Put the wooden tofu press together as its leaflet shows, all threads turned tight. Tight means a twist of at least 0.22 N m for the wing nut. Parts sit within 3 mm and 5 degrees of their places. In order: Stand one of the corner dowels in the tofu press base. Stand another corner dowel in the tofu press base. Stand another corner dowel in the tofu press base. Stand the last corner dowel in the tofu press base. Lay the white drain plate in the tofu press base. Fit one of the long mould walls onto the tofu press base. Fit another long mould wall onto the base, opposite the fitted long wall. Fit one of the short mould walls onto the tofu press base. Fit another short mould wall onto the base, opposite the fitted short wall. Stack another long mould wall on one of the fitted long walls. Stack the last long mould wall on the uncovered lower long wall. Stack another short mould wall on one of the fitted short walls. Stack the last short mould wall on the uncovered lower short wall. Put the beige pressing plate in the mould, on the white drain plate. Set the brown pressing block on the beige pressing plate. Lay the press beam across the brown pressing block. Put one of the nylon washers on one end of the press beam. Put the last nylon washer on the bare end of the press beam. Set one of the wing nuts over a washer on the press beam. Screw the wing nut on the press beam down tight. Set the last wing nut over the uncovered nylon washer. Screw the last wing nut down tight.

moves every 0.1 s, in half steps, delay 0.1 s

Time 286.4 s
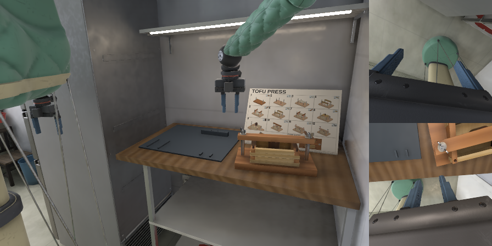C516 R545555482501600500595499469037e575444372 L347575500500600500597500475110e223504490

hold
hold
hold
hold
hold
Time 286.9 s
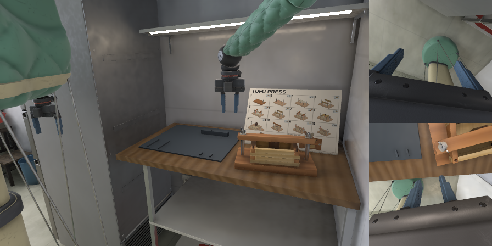C516 R545555482500600500595500469037e575445372 L348575500500600500597500475110e223504490

hold
hold
hold
hold
hold
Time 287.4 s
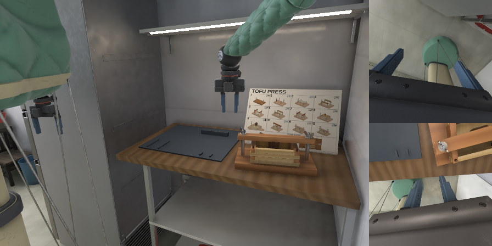C516 R545556482500600500595500469037e575445372 L348575500500600500597500475110e223504490

done
